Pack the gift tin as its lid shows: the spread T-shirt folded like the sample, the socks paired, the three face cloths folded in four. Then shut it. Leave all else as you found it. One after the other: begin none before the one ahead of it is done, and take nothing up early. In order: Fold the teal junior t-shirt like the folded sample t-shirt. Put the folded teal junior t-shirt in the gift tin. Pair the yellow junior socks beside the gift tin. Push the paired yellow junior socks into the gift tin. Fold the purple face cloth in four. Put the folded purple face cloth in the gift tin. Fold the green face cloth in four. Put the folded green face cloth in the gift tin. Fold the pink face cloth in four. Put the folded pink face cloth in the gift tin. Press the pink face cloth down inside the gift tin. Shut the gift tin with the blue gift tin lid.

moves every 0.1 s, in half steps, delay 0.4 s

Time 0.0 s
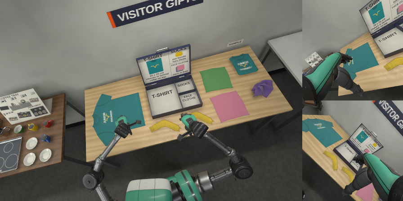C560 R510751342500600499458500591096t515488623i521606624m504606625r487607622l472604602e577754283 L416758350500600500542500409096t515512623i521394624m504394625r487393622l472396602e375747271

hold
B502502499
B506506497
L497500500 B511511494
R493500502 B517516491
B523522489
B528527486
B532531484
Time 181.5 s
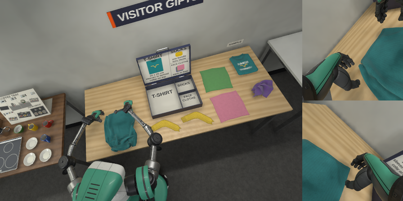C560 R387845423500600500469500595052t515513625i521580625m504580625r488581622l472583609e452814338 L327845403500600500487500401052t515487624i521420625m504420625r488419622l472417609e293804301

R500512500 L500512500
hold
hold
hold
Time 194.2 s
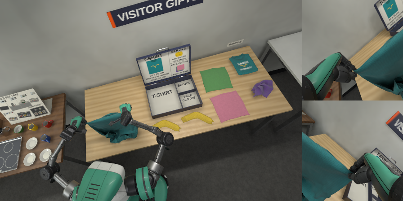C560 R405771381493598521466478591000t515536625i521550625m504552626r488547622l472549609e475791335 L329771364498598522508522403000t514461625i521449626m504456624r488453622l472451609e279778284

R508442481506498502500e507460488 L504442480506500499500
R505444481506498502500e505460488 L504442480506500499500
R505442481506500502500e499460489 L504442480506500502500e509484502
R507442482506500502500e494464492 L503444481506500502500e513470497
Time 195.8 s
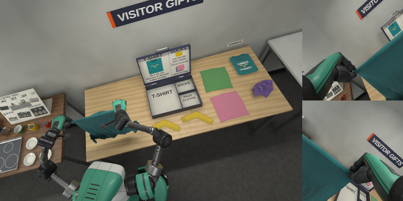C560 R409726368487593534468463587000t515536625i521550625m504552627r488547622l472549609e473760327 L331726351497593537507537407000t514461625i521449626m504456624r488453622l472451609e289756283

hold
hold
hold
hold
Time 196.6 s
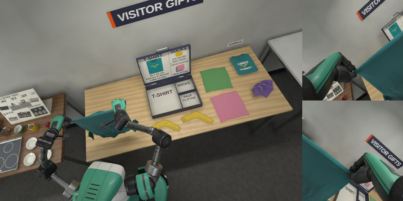C560 R409724368487593536467462587000t515536625i521550625m504552627r488547622l472549609e472759326 L331724351497593537507537408000t514461625i521449626m504456624r488453622l472451609e290756283

hold
hold
hold
hold
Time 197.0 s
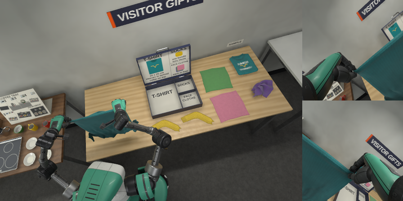C560 R409724368487593536467462587000t515536625i521550625m504552627r488547622l472549609e472759326 L331724351497593537507537408000t514461625i521449626m504456624r488453622l472451609e290756283

hold
hold
hold
hold
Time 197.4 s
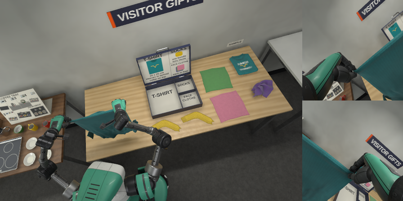C560 R409724368487593536467462587000t515536625i521550625m504552627r488547622l472549609e472759326 L331724351497593537507537408000t514461625i521449626m504456624r488453622l472451609e290756283

hold
hold
hold
hold
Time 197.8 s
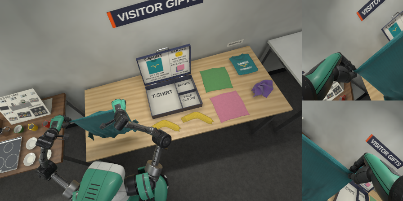C560 R409724368487593536467462587000t515536625i521550625m504552627r488547622l472549609e472759326 L331724351497593537507537408000t514461625i521449626m504456624r488453622l472451609e290756283

hold
hold
hold
hold
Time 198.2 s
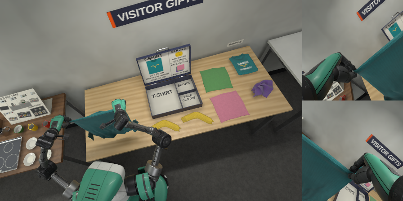C560 R409724368487593536467462587000t515536625i521550625m504552627r488547622l472549609e472759326 L331724351497593537507537408000t514461625i521449626m504456624r488453622l472451609e290756283

hold
hold
hold
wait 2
R498498490498500499500e504492493 L498500490
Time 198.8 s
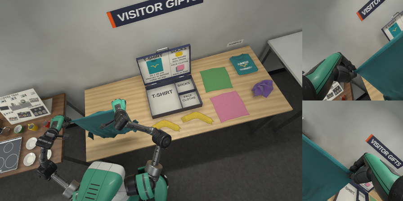C560 R409724368487593536467462587000t515536625i521550625m504552627r488547622l472549609e472759326 L331724351497593537507537408000t514461625i521449626m504456624r488453622l472451609e290756283

R495498481496500499500e507488488 L495500481497500500500
R493498468496500499500e508482484 L493498468496500499500
R491500458494500498500e510480482 L491498458493500499500e489492475
R490502453493500496500e509478479 L490502453493500499500e484490466
R490502450493500496500e509476476 L490502450493500499500e486490467
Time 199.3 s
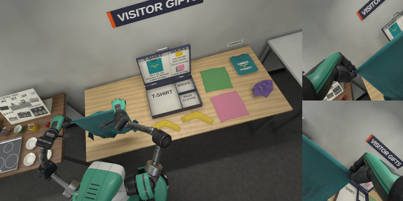C560 R409724367487593535467463587000t515536625i521550625m504552627r488547622l472549609e473757325 L330725350497593537507537407000t514461625i521449626m504456624r488453622l472451609e289756282

R494504448491500498500e511478478 L493506450490500499500e487492468
R495504449491498498500e512480476 L496506452490500499500e490490468
R498504452491498498500e512480476 L498506452490500499500e491492474
R503506453491500498500e508486484 L501508452490500499500
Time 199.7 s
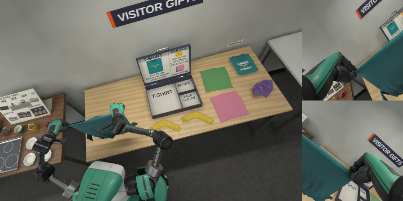C560 R407725358489595531467468589000t515536625i521550625m504552627r488547622l472549609e475753321 L328725341498594533507533406000t514461625i521449626m504456624r488453622l472451609e286754276

R507508451491500495500e506492490 L506508453490500499500
R510512451491500495500e505496491 L511510452490500499500e497494482
R511514449490500497500e513494485 L513514451490500499500e495492472
R511516449490498497500e518492478 L511518449487500500500e493494474
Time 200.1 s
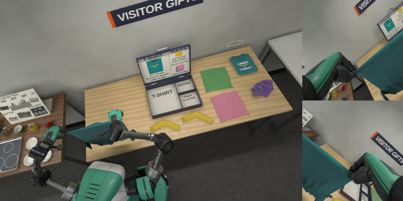C560 R406726348491596525466473590000t515536625i521550625m504552627r488547622l472549609e477749316 L328726330498596527507527404000t514461625i521449626m504456624r488453622l472451609e284753271

R511520449490498497500e517494483 L510520451487500500500e494498476
R510526456488500495500e513502490 L509526455488500498500e492500475
R508528465488500495500e511504496 L507528464490500499500e489504475
R505532475490500497500e513506497 L506532474490500499500e488508483
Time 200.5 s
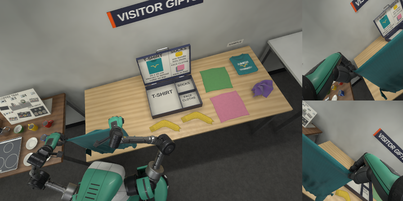C560 R408729337493598518466480592000t515536625i521550625m504552627r488547622l472549609e480748313 L330729320498598520508520402000t514461625i521449626m504456624r488453622l472451609e283752266

R503542481494500498500e518514500 L505542481493500499500e483516486
R503552484494500498500e522522502 L503552487493500499500e479526488
R503548490 L501550490
R500540497496500499500 L500540497
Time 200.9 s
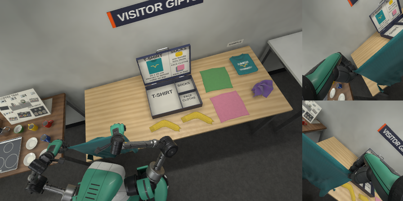C560 R410735328496599511465488593000t515536625i521550625m504552626r488547622l472549609e483749312 L332735311499599512508512401000t514461625i521449626m504456624r488453622l472451609e280753261

R497524510500500500500 L498524509
R495512525503500500500 L494512523503500500500
R492506540504500501500 L489506541
R489504554504500501500 L488504555504500501500
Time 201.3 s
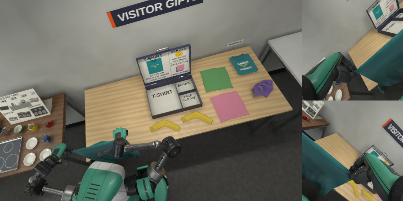C560 R411745325497600508465492593000t515536625i521550625m504552626r488547622l472549609e487753312 L332745308499600508508508401000t514461625i521449626m504456624r488453622l472451609e277758259

R487504562506500502500 L487504562506500499500
R487506562 L487504562507500501500
R488508555504500501500e498508509 L488506555e499504510
R490508549506500502500 L489510548504500501500
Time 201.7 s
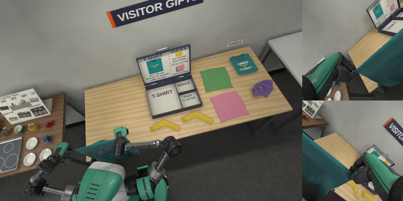C560 R410748331497599510465490593000t515536625i521550625m504552626r488547622l472549609e487755315 L331748314499600510508510401000t514461625i521449626m504456624r488453622l472451609e276760261

R491514545 L491514542
R491522542 L489522541503500500500
R492528540502500501500 L491528539503500500500
R492532538503500503500 L491532539503500500500
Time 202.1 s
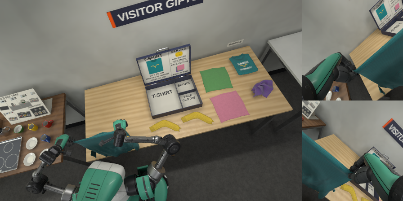C560 R407749344496599512465487593000t515536625i521550625m504552626r488547622l472549609e486757317 L328749327499599513508513401000t514461625i521449626m504456624r488453622l472451609e276761264

R493536536 L492534538504500501500
R493538536503500500500 L492536535
R492538538503500500500 L492538535503500500500
R491536536 L491538536
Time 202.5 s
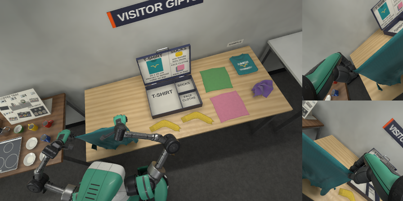C560 R405754353495599514465485593000t515536625i521550625m504552626r488547622l472549609e486761319 L326755336499599515508515401000t514461625i521449626m504456624r488453622l472451609e275764266

R492536535502502501500e505514504 L492536538503500500500
R493534536e505512504 L493534536e497510500
R493532536502500501500 L492534535
R493532536 L492532535
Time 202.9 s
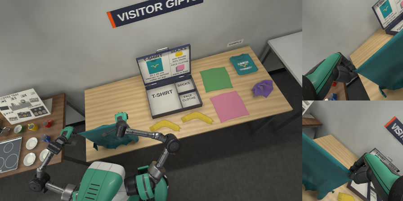C560 R403763361494599516465483592000t515536625i521550625m504552626r488547622l472549609e487765321 L324763344498599517508517402000t514461625i521449626m504456624r488453622l472451609e274768267

R492534538 L491534536
R492534538 L492534538
R493536536 L493534536
R492534535 L492534535
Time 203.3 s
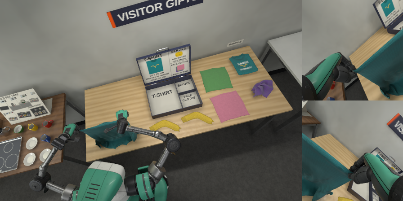C560 R401770369494599516465483592000t515536625i521550625m504552626r488547622l472549609e487768323 L323770352498598517508517402000t514461625i521449626m504456624r488453622l472451609e273771268

R492534535 L492534535
R492536535 L492534535
R492536535 L492536535
R495536535e495508506 L492536535
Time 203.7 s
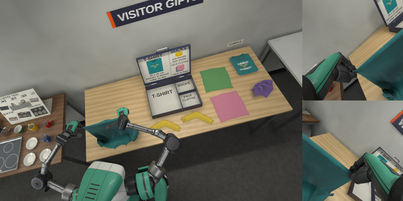C560 R400778377494599516465483592000t515536625i521550625m504552626r488547622l472549609e486772325 L321778359498598517508517402000t514461625i521449626m504456624r488453622l472451609e273774271

R495536535 L493536533
R493534533 L494534532
R494532529 L494532529
R495526525 L494526523
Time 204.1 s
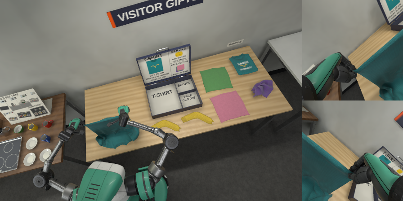C560 R398785384494599516465483592000t515536625i521550625m504552626r488547622l472549609e485775327 L319786367498598517508517402000t514461625i521449626m504456624r488453622l472451609e274776273

R496518517 L494518516
R498512512 L497512510501500498500
R501506506 L498506506
hold
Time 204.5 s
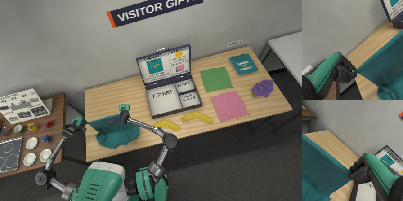C560 R396793391494599516465483592000t515536625i521550625m504552626r488547622l472549609e484777329 L318793374498598517508517402000t514461625i521449626m504456624r488453622l472451609e274779276

L500498500
hold
hold
hold
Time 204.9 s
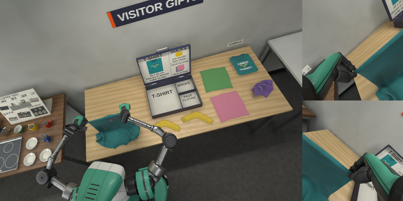C560 R396795393494598516465483592000t515536625i521550625m504552626r488547622l472549609e483778329 L317795376499598518508518402000t514461625i521449626m504456624r488453622l472451609e274779277

L501498498
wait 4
R500498497 L500498497
R501498496 L502498494 B502500500
R504498493 L504498493 B504501500
R505500491 L505500491 B505502500
R507502488 L505502488e495494491 B506502500
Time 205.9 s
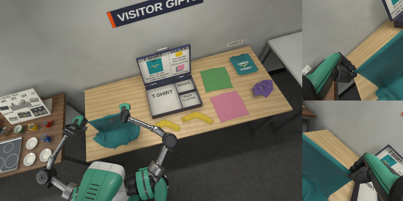C560 R396795393494598516465483592000t515536625i521550625m504552626r488547622l472549609e483778329 L317795376499598518508518402000t514461625i521449626m504456624r488453622l472451609e274779277

R507498482 L507498482 B509502500
R511498481 L509498479 B510503500
R512500479 L511500481 B511503500
R512500476 L512502476 B513503500
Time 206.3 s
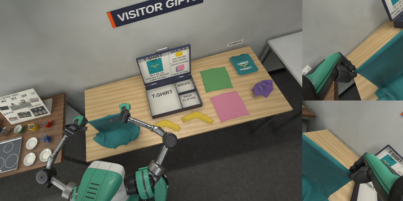C560 R396795393494598516465483592000t515536625i521550625m504552626r488547622l472549609e484778330 L317795376499598518508518402000t514461625i521449626m504456624r488453622l472451609e273779277

R513498475 L515498473 B514504500
R515500473 L515500473 B514504500
R514500470 L513500472 B515504500
R516498469e520496485 L516498469 B516504500
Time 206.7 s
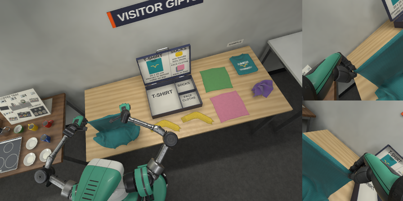C560 R396795393493598516465482592000t515536625i521550625m504552626r488547622l472549609e485779332 L317795375499598518508518402000t514461625i521449626m504456624r488453622l472451609e270779279

R516500472e518494481 L517500470 B516504500
R514500470 L514500470 B516504500
R516498469 L514498470 B517505500
R516498469 L516498469 B516505500
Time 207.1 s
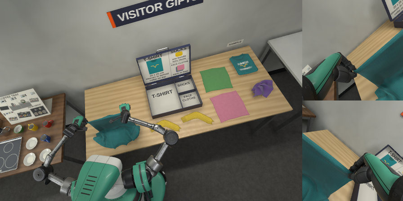C560 R396795393493598517465482592000t515536625i521550625m504552626r488547622l472549609e486779335 L318795375499598518508518402000t514461625i521449626m504456624r488453622l472451609e265779283

R514500470 L514500470 B515504500
R516500472 L513500472 B515503500
R515498473 L515498473 B514503500
R514500477 L514500477 B513504500
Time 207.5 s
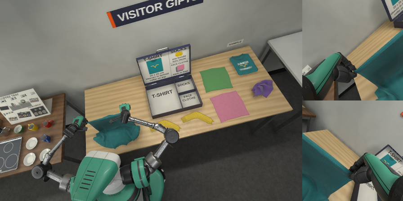C560 R396795393493598517465482592000t515536625i521550625m504552626r488547622l472549609e486779338 L318795375499598518508518402000t514461625i521449626m504456624r488453622l472451609e261779287

R511500478 L511500478 B512504500
R509498479 L508498478e501492493 B511503500
R508498484 L508500484e499492492 B509502500
R510498485 L510498485 B507502500
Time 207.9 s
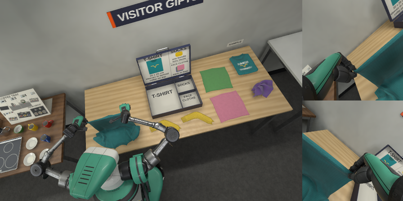C560 R396795393493598516465482592000t515536625i521550625m504552626r488547622l472549609e487780340 L318795375499598518508518402000t514461625i521449626m504456624r488453622l472451609e258779290

R507500488 L507498488 B506501500
R503498490 L502498491 B504501500
L501500496
hold
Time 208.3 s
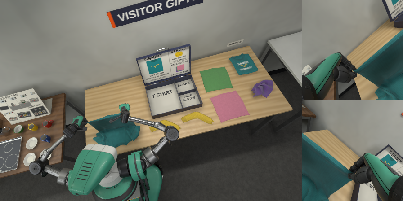C560 R396795393493598516465482592000t515536625i521550625m504552626r488547622l472549609e487781342 L318795376499598518508518402000t514461625i521449626m504456624r488453622l472451609e256778293

hold
hold
hold
hold
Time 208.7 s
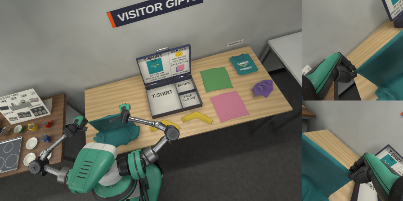C560 R396795393494598516465483592000t515536625i521550625m504552626r488547622l472549609e487781342 L318795376499598518508518402000t514461625i521449626m504456624r488453622l472451609e255778293

hold
hold
hold
hold
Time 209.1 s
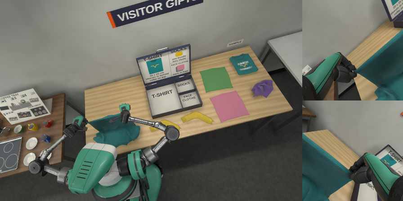C560 R396795393493598516465483592000t515536625i521550625m504552626r488547622l472549609e487781342 L318795375499598518508518402000t514461625i521449626m504456624r488453622l472451609e255778293

hold
hold
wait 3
R499504504 L499504504
R497510513 L497510513
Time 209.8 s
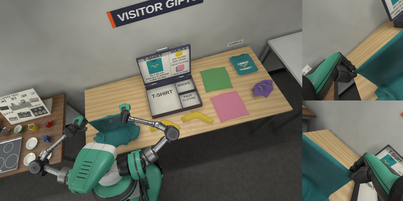C560 R396795393494598516465483592000t515536625i521550625m504552626r488547622l472549609e487781342 L318795375499598518508518402000t514461625i521449626m504456624r488453622l472451609e255778293

R495518522 L496518520
R494524526 L494524526
R493528530 L491528529
R493530533 L492530532
R492530535 L492530535
R492530535 L492530535
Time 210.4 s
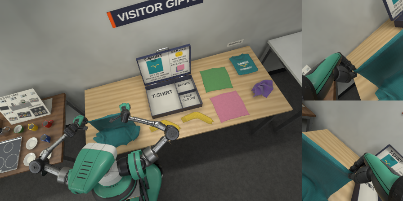C560 R395798396494598516465483592000t515536625i521550625m504552626r488547622l472549609e486782343 L317798378499598518508518402000t514461625i521449626m504456624r488453622l472451609e255779295

R492532535 L490530534
R492532535 L490530534
R493530533 L492530535500500500500
R493532533501500498500 L492532535
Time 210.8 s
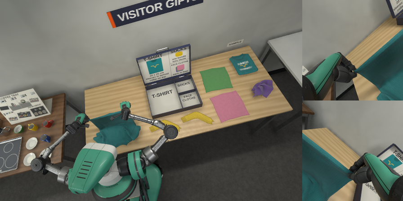C560 R394804403493599516465483592000t515536625i521550625m504552626r488547622l472549609e484784346 L315804386499598518508518402000t514461625i521449626m504456624r488453622l472451609e256782298

R493532533 L493532533e507504516
R492532535e487504513 L493532533
R493530533 L493530533
R493530533 L493532533
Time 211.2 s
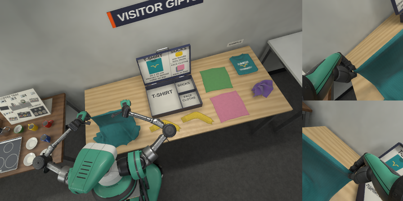C560 R392811410494599516465483592000t515536625i521550625m504552626r488547622l472549609e482786349 L313811393499599517508517402000t514461625i521449626m504456624r488453622l472451609e257784301

R493532533 L493532533
R495532535 L490532534
R495532535 L492532532
R493534533 L493532533
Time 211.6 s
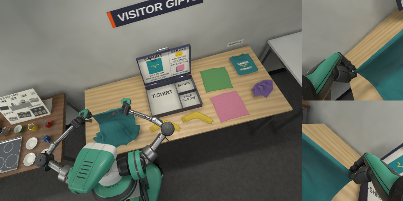C560 R390818418494599516465483592000t515536625i521550625m504552626r488547622l472549609e479788351 L312818400498599517507517402000t514461625i521449626m504456624r488453622l472451609e258786305

R493532533 L493532533
R493532533 L493532533
R493532533 L493532533
R493532533 L493532533e510506516
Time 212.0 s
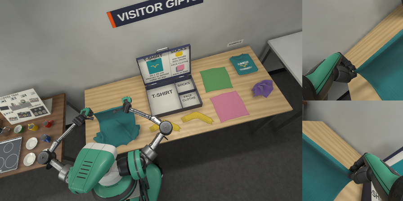C560 R389825425494599516465483592000t515536625i521550625m504552626r488547622l472549609e476790354 L310825407498599517508517402000t514461625i521449626m504456624r488453622l472451609e260788309

R493532533 L490530534
R493532533 L490530534
R493532533e480506512 L493532533
R493530533 L493530533
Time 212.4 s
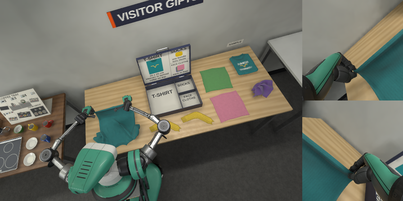C560 R387832432494599516465483592000t515536625i521550625m504552626r488547622l472549609e472793357 L309832415498599517508517402000t514461625i521449626m504456624r488453622l472451609e262790313

R494526529 L494528529
R496524523 L494524523
R497516516 L496516517
R498510512 L498510512
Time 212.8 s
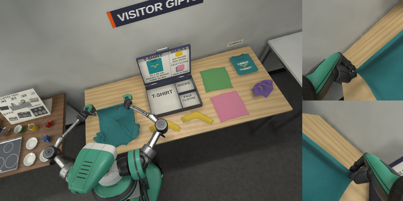C560 R385839439494599516465483592000t515536625i521550625m504552626r488547622l472549609e468795360 L307839422498599517507517402000t514461625i521449626m504456624r488453622l472451609e266793317

L499504504
hold
R500500500
hold
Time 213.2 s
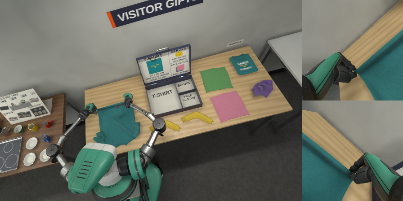C560 R384844444494599516465483592000t515536625i521550625m504552626r488547622l472549609e465796362 L306844427498599517508517402000t514461625i521449626m504456624r488453622l472451609e268795320

hold
hold
R499500502 L499500504
R498502506 L498504509
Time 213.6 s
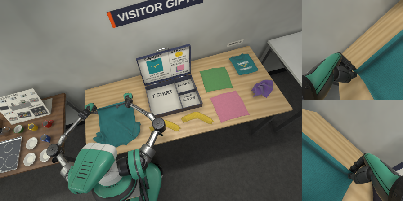C560 R384844445494598516465483592000t515536625i521550625m504552626r488547622l472549609e464797362 L306844427498598517508517402000t514461625i521449626m504456624r488453622l472451609e268795320

R498506512 L498506512
R497508516 L497508513
R497508519 L496508517
R496508520 L496510520
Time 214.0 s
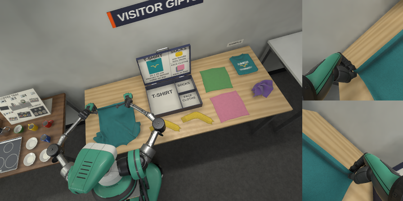C560 R384845445494598516465483592000t515536625i521550625m504552626r488547622l472549609e464797362 L306844428498598517507517402000t514461625i521449626m504456624r488453622l472451609e268795320

R496508520 L495508522
R495508522 L495508522
R495506525500502500500 L494506523498500499500
R495506525497502500500 L494506526
